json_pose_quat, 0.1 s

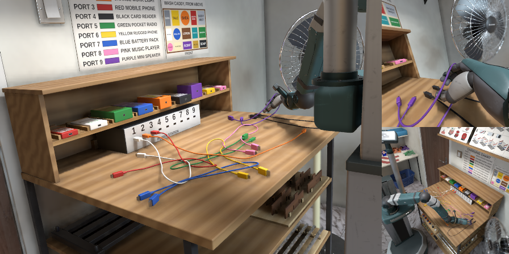R 528 592 830, 7 85 -53, 96 8 25, 26, tips 15 26 125, 24 68 125, 6 67 125. Base. Camera -689 7 1117, 75 61 -25, 61 -79 -8
{"arm": {"position": [0.528, 0.592, 0.830], "rotation": [0.272, -0.545, -0.684, -0.402], "gripper": 0.026, "thumb": [0.015, 0.026, 0.125], "index": [0.024, 0.068, 0.125], "middle": [0.006, 0.067, 0.125]}, "base": [0.000, 0.000, 0.000]}

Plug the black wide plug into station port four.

{"arm": {"position": [0.527, 0.606, 0.824], "rotation": [0.274, -0.540, -0.686, -0.404], "thumb": [0.015, 0.026, 0.124], "middle": [0.006, 0.068, 0.125]}}
